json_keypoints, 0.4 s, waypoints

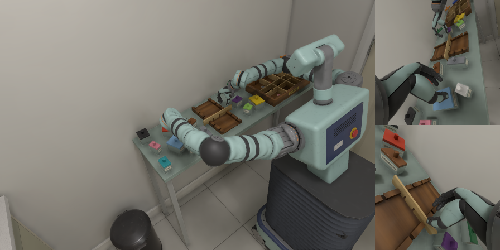R 552 105 95, -1 2 -100, 98 20 0, 26, tips 13 20 104, 20 59 106, 6 59 105. L 459 424 143, 0 0 -100, -70 72 0, 26, tips 12 -20 105, 20 -59 105, 5 -58 106. Base. Camera -300 809 978, 65 -35 -68, -57 -81 -13
{"right": {"points": [552.6, 101.8, 215.2, 529.4, 99.9, 95.3, 574.5, 109.3, 95.2], "thumb": [12.7, 20.0, 104.3], "index": [19.9, 58.6, 105.6], "middle": [5.6, 58.8, 105.2]}, "left": {"points": [458.9, 423.6, 263.1, 442.7, 440.1, 143.2, 474.6, 407.3, 143.1], "thumb": [12.3, -20.1, 104.6], "index": [20.1, -58.5, 105.3], "middle": [4.9, -58.2, 105.7]}, "base": [0.0, 0.0, 0.000]}

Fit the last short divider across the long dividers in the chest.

{"right": {"points": [557.4, 157.2, 193.3, 533.6, 157.2, 73.3, 580.5, 157.2, 73.2], "thumb": [12.7, 19.3, 104.3], "index": [19.4, 58.8, 105.5], "middle": [6.4, 59.1, 105.2]}, "left": {"points": [459.3, 424.1, 263.1, 442.8, 440.0, 143.1, 474.5, 407.4, 143.1], "thumb": [12.5, -20.5, 104.6], "index": [20.0, -59.2, 105.3], "middle": [4.9, -57.3, 105.6]}, "base": [0.0, 0.1, 0.000]}
